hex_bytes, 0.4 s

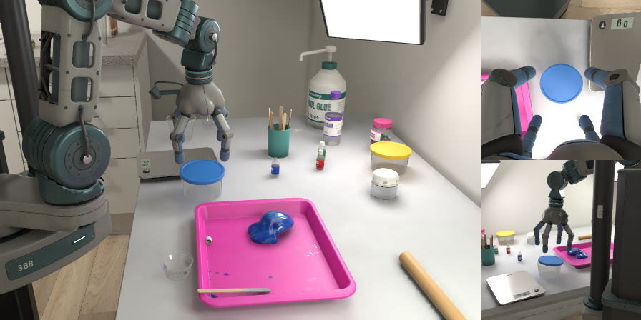R -89 413 1041, 0 99 11, 63 -8 78, 120, tips 0 -71 158, 68 0 158, 0 68 158, -68 0 158. Camera 547, 0 40 92, 100 0 0

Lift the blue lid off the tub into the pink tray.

80C7EF850800800800349800800800800800800800800800800800800
